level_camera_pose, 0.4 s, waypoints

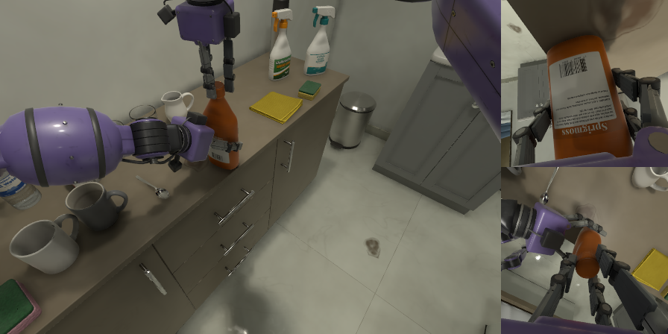R -82 284 517, 0 100 0, 33 0 94, 28. L -77 450 526, 48 56 68, -81 -1 58, 94. Camera 1318, 0 73 68, 100 0 0
R480571379500600500533500594028 L481612382548556568419499558094

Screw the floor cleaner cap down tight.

R479571380500600500594500534023 L481612382548556567418500558084
